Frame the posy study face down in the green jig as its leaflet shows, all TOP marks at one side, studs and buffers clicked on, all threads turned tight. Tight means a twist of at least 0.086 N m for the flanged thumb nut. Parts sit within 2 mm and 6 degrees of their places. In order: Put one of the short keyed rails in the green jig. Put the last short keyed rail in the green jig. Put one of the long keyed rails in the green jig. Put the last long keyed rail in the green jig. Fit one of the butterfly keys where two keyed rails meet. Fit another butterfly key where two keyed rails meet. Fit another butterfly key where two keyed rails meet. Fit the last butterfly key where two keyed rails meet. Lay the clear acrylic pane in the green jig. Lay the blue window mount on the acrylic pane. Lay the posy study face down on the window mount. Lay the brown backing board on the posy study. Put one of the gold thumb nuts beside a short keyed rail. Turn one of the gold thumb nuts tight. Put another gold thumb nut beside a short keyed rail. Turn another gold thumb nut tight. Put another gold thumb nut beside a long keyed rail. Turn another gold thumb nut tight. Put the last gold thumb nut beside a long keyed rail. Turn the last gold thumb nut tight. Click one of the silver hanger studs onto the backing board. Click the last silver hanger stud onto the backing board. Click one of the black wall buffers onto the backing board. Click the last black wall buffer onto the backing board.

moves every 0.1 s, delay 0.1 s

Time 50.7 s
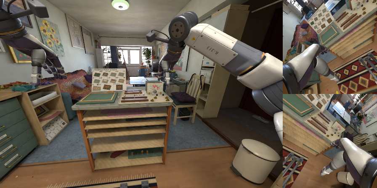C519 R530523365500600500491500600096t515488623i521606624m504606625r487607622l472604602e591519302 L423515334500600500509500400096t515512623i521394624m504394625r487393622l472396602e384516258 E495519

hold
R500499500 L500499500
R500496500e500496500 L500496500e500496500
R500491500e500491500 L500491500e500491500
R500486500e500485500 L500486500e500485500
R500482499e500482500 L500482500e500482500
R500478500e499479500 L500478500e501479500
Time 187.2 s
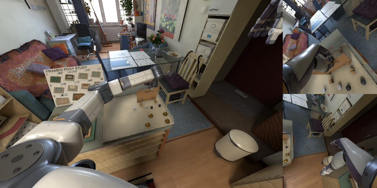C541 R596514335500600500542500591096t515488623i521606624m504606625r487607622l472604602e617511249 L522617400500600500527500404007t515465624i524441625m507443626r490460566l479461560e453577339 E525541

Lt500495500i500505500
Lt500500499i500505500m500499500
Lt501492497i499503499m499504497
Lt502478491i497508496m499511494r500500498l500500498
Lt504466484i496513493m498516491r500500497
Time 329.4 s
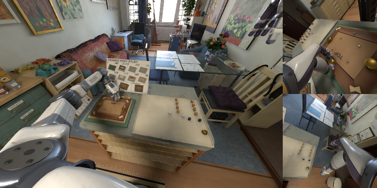C541 R596514335500600500542500591096t515488623i521606624m504606625r487607622l472604602e617511250 L448636390501600500415501553016t515469624i524439625m506437625r490458556l478458551e415581328 E525541

Lt499503500i500496500m500496500r500501500
Lt499504500i500495500m500495500
Lm500497500
Li500496500r500500502l500501501
Li499497500r500500504l500501503
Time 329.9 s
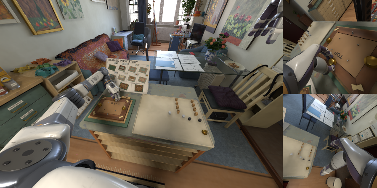C541 R596514335500600500542500591096t515488623i521606624m504606625r487607622l472604602e617511250 L449636390500600499419501558026t515474624i525433626m506432625r490458556l478459551e418581330 E525541

L499500500500496500500t500501500i499498500m500499500r500501503l501502506
L499500500500483500500i499500500r500501506
L499500500500468501500l500500502
L499500499500454501500r500500504l500500502e452498468
L499500499501445500500r500500502
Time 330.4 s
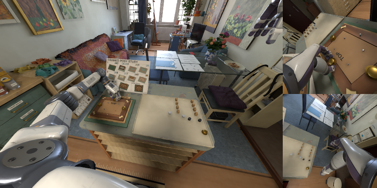C541 R596514335500600500542500591096t515488623i521606624m504606625r487607622l472604602e617511250 L449636390499600499405499531029t515475624i524431626m506431625r490460563l478460556e411582325 E525541

L499499499501444499500r500500502l501501503
L501499499501446499500l500500502
L502499499501453499500l500500501
L502500499501459499500
L501500500501462499500
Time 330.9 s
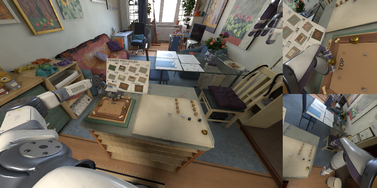C541 R596514335500600500542500591096t515488623i521606624m504606625r487607622l472604602e617511250 L449636390499600499417499444029t515475624i524431626m506431625r490460566l478461559e390575309 E525541

L500500500500463499500
L501500499500464500500
L501500500500463500500e501509498
L501500500500460500500e506523500
L500500501500452500500
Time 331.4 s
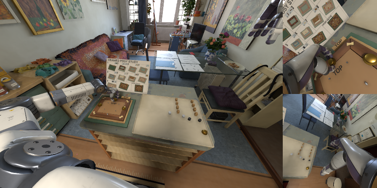C541 R596514335500600500542500591096t515488623i521606624m504606625r487607622l472604602e617511250 L449636390500600499468499405029t515475624i524431626m506431625r490460566l478461559e386572306 E525541

L500500501500445501500t500495500i500506500m500504500
L500499502501441501500
L500500501500442501500i500506499m500504500
L501500500500450501500t500496500i500506499m500504500
L501500500499463501500t500501500i500501500m500504500
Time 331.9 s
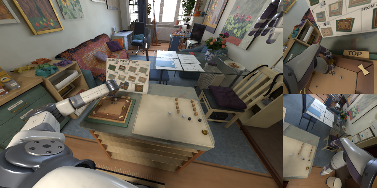C541 R596514335500600500542500591096t515488623i521606624m504606625r487607622l472604602e617511250 L449636390501600500558500419020t515471624i524437625m506435625r490460566l478461559e399588312 E525541

L500500499499480501500m500504500
Lt501495498i499502499m500501499
Lt501489497i499504498m500503498r500500497l501499498
Lt501491498i499504499
Lt501491498i499505499m499504498r500500497l501499497
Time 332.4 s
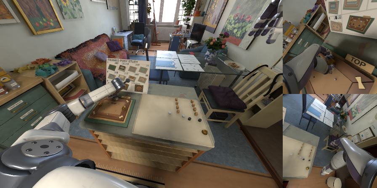C541 R596514335500600500542500591096t515488623i521606624m504606625r487607622l472604602e617511250 L449636390500600500577500436018t515470624i524438625m507437625r490460565l478461559e407594317 E525541

L500500500500510500500r500500497
L500500500500524500500i499506498m500505498l500500498
L499500500500540500500t501491498r500500497l500500498
L499500500499552499500t500489497i499506498l500500498
L500500499499558499500t500487496i499506498r500499497l500499498
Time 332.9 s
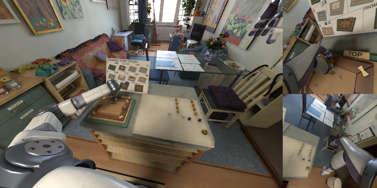C541 R596514335500600500542500591096t515488623i521606624m504606625r487607622l472604602e617511250 L449636390499600499545500411017t515470624i523439625m507438624r490460560l479460555e400590313 E525541

L500501499500558499500i499507498m499505498l500499498e468461481
L500500500501553499500r500499498l500499498
L499500500501546499500r500499498l500499498
L499500501500540499500
L499500501500538499500
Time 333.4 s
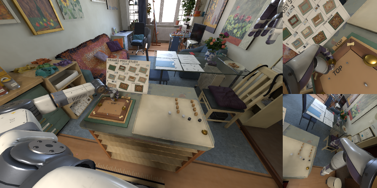C541 R596514335500600500542500591096t515488623i521606624m504606625r487607622l472604602e617511250 L449636390499600499457499410016t514469624i523438625m506437624r490458557l478458551e387575305 E525541

L499500501500537499500r499499499
L499500501500537499500
L499500501500539499500
L500500501500545500500
L500500501500550500500
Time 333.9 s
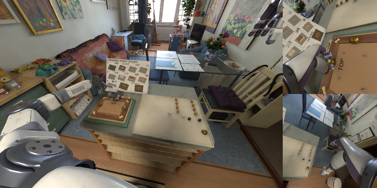C541 R596514335500600500542500591096t515488623i521606624m504606625r487607622l472604602e617511250 L449636390500600500414500450016t515469624i524438625m506437624r490458556l478458551e390578308 E525541

L500501502499555500500
L500501502499558499500e552503542
L501500501499552500500
L501500501500542500500t499490497i499506498m500504499
L501500501500526500500t500496499i500502499m500502499
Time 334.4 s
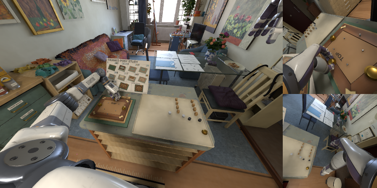C541 R596514335500600500542500591096t515488623i521606624m504606625r487607622l472604602e617511250 L448636390500600500408500539016t515469624i524438625m506437624r489458556l478458551e411583325 E525541

Lt500501500i500499500m500499500
Lt500503500i500497500m500497500
Lt499504500i500496500m500496500
hold
Li500497500r500501502l500501501
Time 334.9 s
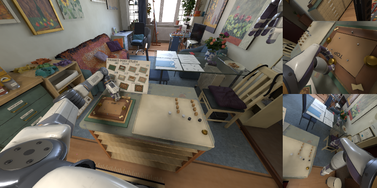C541 R596514335500600500542500591096t515488623i521606624m504606625r487607622l472604602e617511250 L449636390501600500419500558023t515473624i524434625m506434625r489458556l478458551e418582329 E525541

Lt500502500m500499500r500501504l501502503
L500499500500499500500m500499500l501502506
L500500500500487500500i500499500r500501506l500501504
L499501500500473501500l500500502
L498501499500457501500r500499503l500500502e456502471
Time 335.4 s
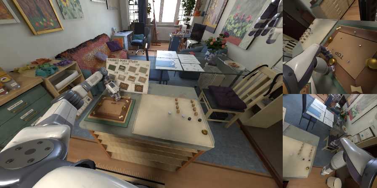C541 R596514335500600500542500591096t515488623i521606624m504606625r487607622l472604602e617511250 L449636390500600500413500548028t515475624i524432625m506432625r490459562l478460556e416582328 E525541

L499500499500446500500m500499500r500500502
L499499498500443499500r500500502
L500498498501446499500l501500501
L501498499501451499500l501500501
L502500500501457499500r500501501
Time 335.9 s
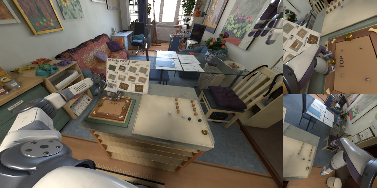C541 R596514335500600500542500591096t515488623i521606624m504606625r487607622l472604602e617511250 L448636390499600499408499461028t515475624i524431625m506431625r490459565l478460558e394580312 E525541

L501501500501460499500l500501501
L501500500501462499500
L501500499500463499500
L501500499500464500500e500506498
L501500500500462500500e505522498
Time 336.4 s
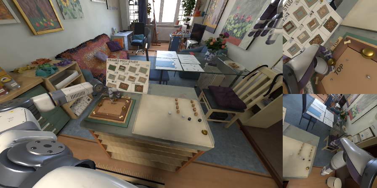C541 R596514335500600500542500591096t515488623i521606624m504606625r487607622l472604602e617511250 L449636390500600500448500415028t515475624i524431625m506431625r490460566l478461559e387573306 E525541

L500500501500452500500e514535503
L499500501500444500500t500497500i500505500m500504500
L500500501500439501500
L501499501500441501500i500505500
L501500500500450501500t500497501i500505500m500504501
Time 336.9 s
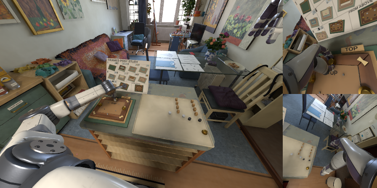C541 R596514335500600500542500591096t515488623i521606624m504606625r487607622l472604602e617511250 L449636390501600500540500408022t515472624i524436625m506434625r490460566l478461559e395588309 E525541

L501501500499461501500i500505500
L501501499499478501500t500496500i500505500m500504500
Lt500498499i499501499m500501499
Lt501493498i499503499m500504498r500499499l501500499
Lt501488497i498505498m500507497r500500497l501499497
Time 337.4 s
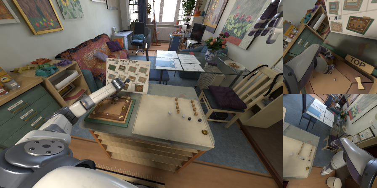C541 R596514335500600500542500591096t515488623i521606624m504606625r487607622l472604602e617511250 L449636390500600501577500436018t515471624i524439625m506436626r490460566l478461559e409598315 E525541

L500500499t501486496i499508498m500508497
L500500499499507500500t501483495i498510497m500510496r500500497l501500497
L499500499499519500500t501483494i498511496r500500497l501500498
L499500499500532500500t501482494m500510496l500500498
L499500499500543500500r500500497l500500498e462473482
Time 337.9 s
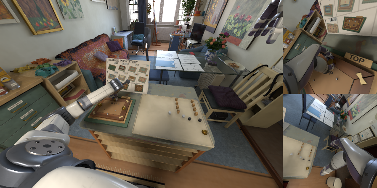C541 R596514335500600500542500591096t515488623i521606624m504606625r487607622l472604602e617511250 L449636390500600500565500424015t515469624i524440625m506437625r490460562l479460555e406597314 E525541

L499500499500549500500i498509497l500500498
L499501499499550499500r500499497l500499498
L499501499499550499500
L499501499500549499500
L498500500501547499500r500499498l500499499e487475495
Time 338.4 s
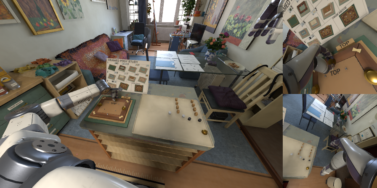C541 R596514335500600500542500591096t515488623i521606624m504606625r487607622l472604602e617511250 L449636390499600499485499401015t515469624i524440625m506437625r490459558l478459552e390582306 E525541

L498500500500543499500
L498500501500540499500
L499500501500540499500t499482494r500499499l500499499
L499501501500541499500
L499500501500540499500t496482494r500498499
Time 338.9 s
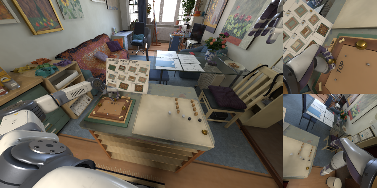C541 R596514335500600500542500591096t515488623i521606624m504606625r487607622l472604602e617511250 L449636390499600499422499437015t520469624i523439625m506439625r490458556l478458551e388577306 E525541

L499500501500536499500
L500500500500527500500t492483494i499511496m500507497
L500500500500514500500t489484494
L500500499500505500500t487484494
Lt486484494
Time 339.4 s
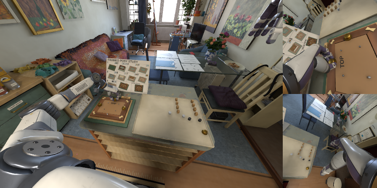C541 R596514335500600500542500591096t515488623i521606624m504606625r487607622l472604602e617511250 L449636390500600499403500477013t524467624i524439625m506440625r490457555l478458551e396584312 E525541

hold
Lt492488496i498508498m500505498
Lt495495499i499503499m500502499
L499500501t500501500i500499500m500499500
Lt500503500i500497500m500497500
Lt499505500i500496500m500495500
Lt495510500i500491499m501490500r500501502l500501501
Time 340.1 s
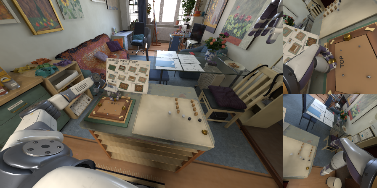C541 R596514335500600500542500591096t515488623i521606624m504606625r487607622l472604602e617511250 L449636390500600499403500477015t525468624i525437625m505438625r490457555l478458551e396584312 E525541

Lt493508500r500502506l501503503
Lt494505500i499495500r500502504l501502506
Lt496501500m500499500r500501507l501501504
Lr500501505l500500502
Lt498500500r500501505l500500502
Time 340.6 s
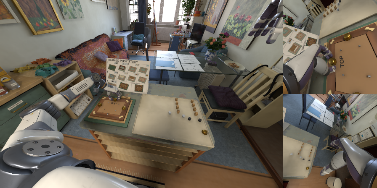C541 R596514335500600500542500591096t515488623i521606624m504606625r487607622l472604602e617511250 L448636390500600499403500477035t517478624i524428625m506428625r490459561l479460556e396584313 E525541

hold
hold
L501494500l500500502
L502488499
L510482495
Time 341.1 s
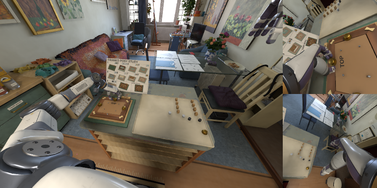C541 R596514335500600500542500591096t515488623i521606624m504606625r487607622l472604602e617511250 L449635390500600499403500477034t515478624i523428625m506429625r490460566l478460558e396584313 E525541

L521480491t500501500m500499500l501501501
L538484484
L553491478500501500500
L564497473
L566500473e516510510
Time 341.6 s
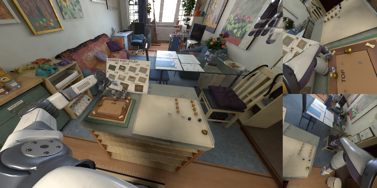C541 R596514335500600500542500591096t515488623i521606624m504606625r487607622l472604602e617511250 L463628384500600499402500478036t515479624i523428625m506428625r490460566l479461560e397583313 E525541

L567501471500501500500
L567500472
L569501471
L568501472
L567501472500501500500
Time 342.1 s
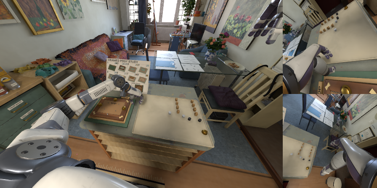C541 R596514335500600500542500591096t515488623i521606624m504606625r487607622l472604602e617511250 L498628370499600499402499479036t515479624i523428625m506428625r490460566l479461560e409591320 E525541

L567500471
L568500471500501499500
L567500472
L567501472
L567501472500501500500
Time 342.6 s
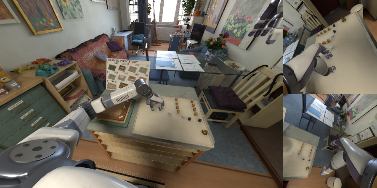C541 R596514335500600500542500591096t515488623i521606624m504606625r487607622l472604602e617511250 L533628355500600499402500480036t515479624i523428625m506428625r490460566l479461560e433599327 E525541

L568501471
L568500471501501500500
L568500471
L568500471e561495493
L567500471500501499500
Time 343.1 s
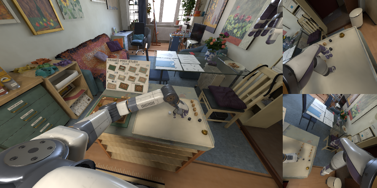C541 R596514335500600500542500591096t515488623i521606624m504606625r487607622l472604602e617511250 L567629340499600499402499482036t515479624i523428625m506428625r490460566l479461560e465602328 E525541

L567501472
L561504474e555485484
L554506477e546477489
L538512485e530479494
L522516492e517486497
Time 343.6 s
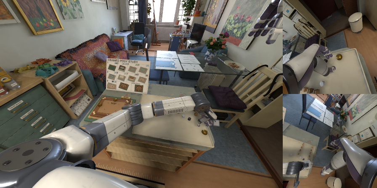C541 R596514335500600500542500591096t515488623i521606624m504606625r487607622l472604602e617511250 L599630326499600499401499483036t515479624i523428625m506428625r490460566l479461560e494594321 E525541

L508516498500500499500e506494500
L502512500e500497501
L500507501
hold
hold
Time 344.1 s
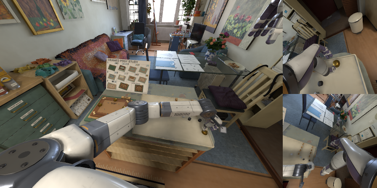C541 R596514335500600500542500591096t515488623i521606624m504606625r487607622l472604602e617511250 L606636324500600499401500483036t515479624i523428625m506428625r490460566l479461560e499590320 E525541

hold
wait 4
L500499499
hold
hold
hold
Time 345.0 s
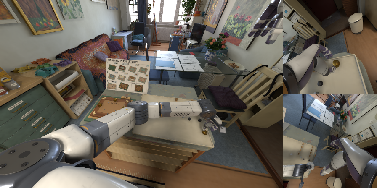C541 R596514335500600500542500591096t515488623i521606624m504606625r487607622l472604602e617511250 L606636324500600499401500483036t515479624i523428625m506428625r490460566l479461560e499590320 E525541

L501505500
L501509500e501498501
L501515499e501495502
L500517500t500496500i500504500m500504500e501494503
L500515500e501496502
L500510500t500496500i500504500m500504500e501497501
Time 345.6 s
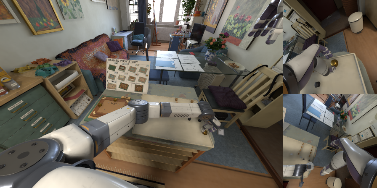C541 R596514335500600500542500591096t515488623i521606624m504606625r487607622l472604602e617511250 L606642324500600499401500483034t515478624i523429625m506428625r490460566l479461560e500589321 E525541

Lt500497500i500504500m500504500
Lt500497500i500504500m500504500
Lt500497500i500504500m500504500
Lt500502500i500505500m500504500
Li500505500m500504500
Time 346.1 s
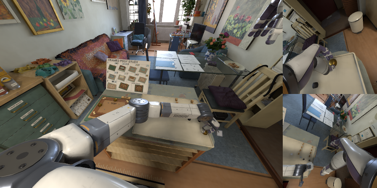C541 R596514335500600500542500591096t515488623i521606624m504606625r487607622l472604602e617511250 L606643324501600499401501483023t515473624i523434625m506435625r490460566l479461560e500588321 E525541

Li500506500m500504500
Li500506499m500504500
Li500507499m500504500
Li500506500m500499500
Lt500497500i499500500m501500500
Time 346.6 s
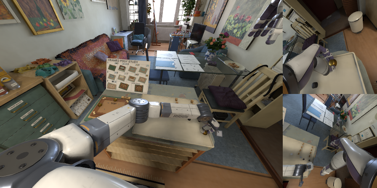C541 R596514335500600500542500591096t515488623i521606624m504606625r487607622l472604602e617511250 L606644324500600499401500483020t515476624i524441625m506441625r490460566l479461560e500588321 E525541

Lt500492499i499502499m500502499r500500498l500499499
Lt501491498i499502498r500500497l500500497
Lt501494499
L500497500t501492498i499504498m500504498r500500497l501500497
L500490500i499505498r500500497e500486507
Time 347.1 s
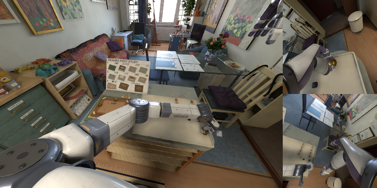C541 R596514335500600500542500591096t515488623i521606624m504606625r487607622l472604602e617511250 L606644324500600499401500483017t515474624i523441625m506441625r491460564l479461557e500588321 E525541

L500479500t500491498i499506498m500505498l501499498e500479510
L498468501500499500500t500490498r500500497l500500498e498478511
L493460504500494500500t500491498l500500498
L485455509500485500500i500505499r499500497l500500498
L474455516500474501500
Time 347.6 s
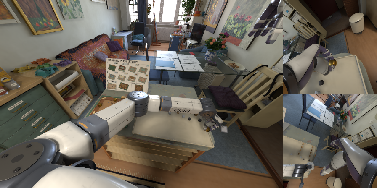C541 R596514335500600500542500591096t515488623i521606624m504606625r487607622l472604602e617511250 L605632324500600500402500480017t515474624i523442625m506442625r491460560l479461554e498580326 E525541

L463458522500465501500t501489497i499506498m500506498r500499498l500499498
L455462526500458500500t501487497
L450467527500455500500t501486497i498506498l500499499e478483514
L446474526500455501500m499507497r499499499l500499499e478485512
L443478526500455501500e479488510
